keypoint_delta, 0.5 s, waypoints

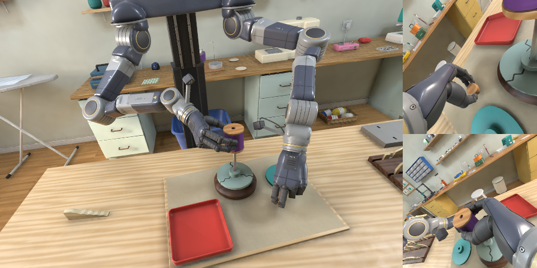R 50 346 470, 92 34 -19, -20 0 -98, 46, tips 14 17 124, 25 77 125, 7 78 126, -10 43 56, -22 41 51. L 170 500 385, 0 100 0, 43 0 91, 25, tips 16 -26 125, 24 -66 126, 6 -65 125, -10 -43 56, -22 -42 51. Base. Camera 542, -6 57 82, 99 11 0

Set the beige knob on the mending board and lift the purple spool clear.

R500491500497500486503499515t506543484i497477494m499477492r500500500l500500500 L500502500494501487507501514t502482495i499511497m500506498r500500500l501501501 B500500500
